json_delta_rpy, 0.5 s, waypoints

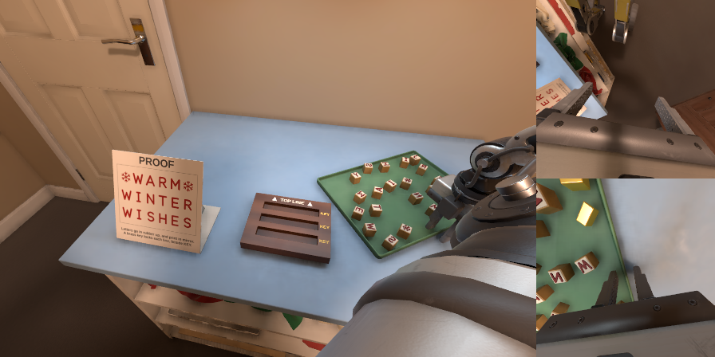R 122 -546 19, 0 0 -100, -96 28 0, 28. L 283 189 277, 0 0 -100, 0 100 0, 110. Base. Head -37 43. Camera 106 -50 473, 58 -44 -68, -61 -79 0

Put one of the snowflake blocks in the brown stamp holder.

{"right": {"position": {"x": 0.7, "y": -0.8, "z": 42.4}, "rotation": {"roll": 0.0, "pitch": 0.0, "yaw": 0.5}}}
